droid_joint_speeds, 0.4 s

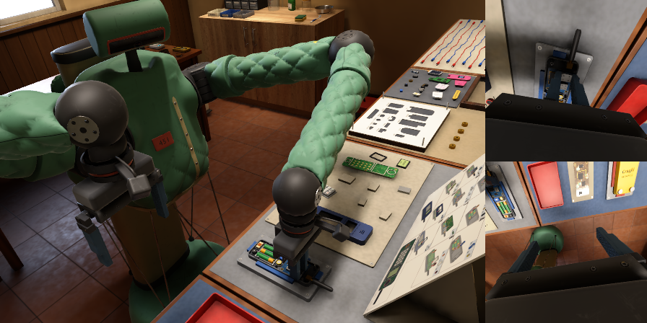R joints -1 117 22 123 -57 91 -142, 528 -438 260, 0 0 -100, 0 -100 0, 110. L joints 106 8 -103 95 -74 78 -100, 690 -203 29, -1 0 -100, -5 -100 0, 19. Torso joints 493. Camera 954 -671 659, -53 65 -54, 81 57 -11

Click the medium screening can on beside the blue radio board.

[0.01, 0.00, 0.00, 0.00, 0.00, 0.00, 0.00, 0.00, 0.02, 0.01, 0.02, 0.01, 0.00, 0.01, 0.01, 0.69, 0.000]
